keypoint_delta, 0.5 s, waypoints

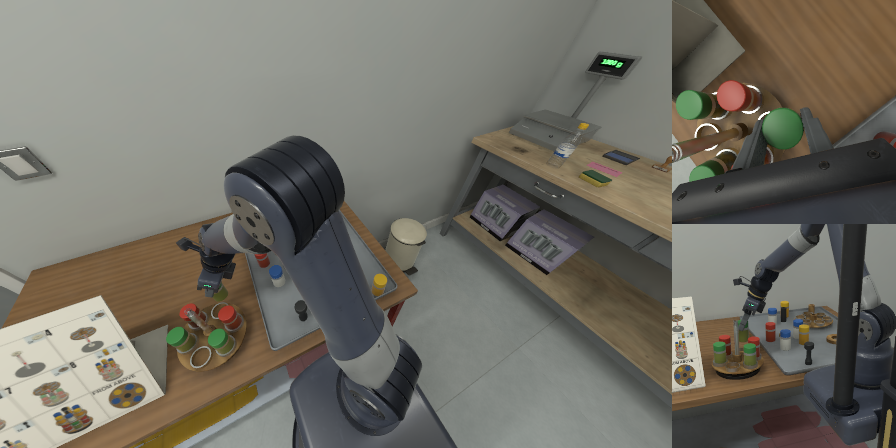R -350 576 323, -42 91 -1, -3 -1 100, 41. Base. Camera 708, 0 71 70, 100 0 0

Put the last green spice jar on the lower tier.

R500515468505501500498501482
